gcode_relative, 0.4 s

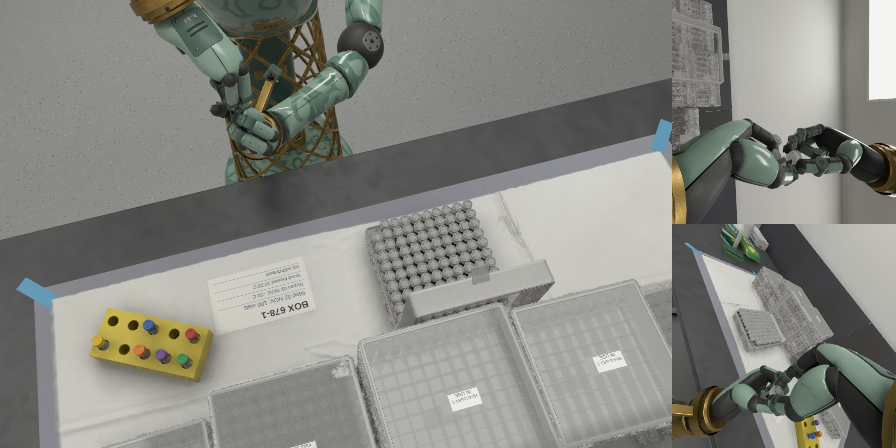R 468 -88 195, 0 0 -100, 90 44 0, 3, tips 12 28 104, 14 50 105, 5 38 53. L 482 -105 193, 4 -56 83, -88 -41 -24, 0, tips 15 -36 102, 15 -35 56, 5 -34 51. Camera 891 -72 705, -43 10 -90, 26 97 -2

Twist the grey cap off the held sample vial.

T1 G91 G1 X0.0 Y0.0 Z0.0 A0.0 B0.0 C0.0 S7.1
T1 M100 (thumb) 0.4 -3.3 0.1
T1 M100 (index) 0.1 2.9 0.2
T1 M100 (middle) 0.0 -1.0 4.1
